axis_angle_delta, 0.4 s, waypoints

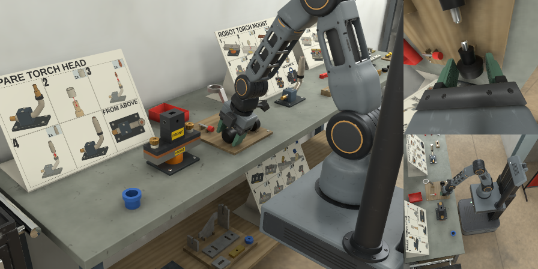R 457 -23 38, 36 0 -93, -93 0 -36, 57. Base. Camera -273 878 616, 61 -65 -45, -73 -69 1

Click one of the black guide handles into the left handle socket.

position: 0.0 0.0 0.0; gripper: 1.0
base: 0.0 0.0 0.0
